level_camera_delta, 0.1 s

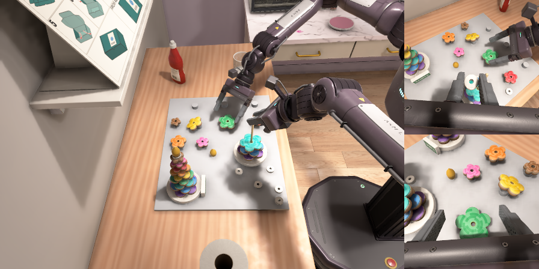R 36 775 735, -49 71 -51, -73 0 69, 91. L 110 619 563, -53 71 47, 67 0 75, 23. Camera 856, -6 77 64, 100 7 0

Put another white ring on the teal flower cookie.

R500500500500500500500 L504495527500500500495
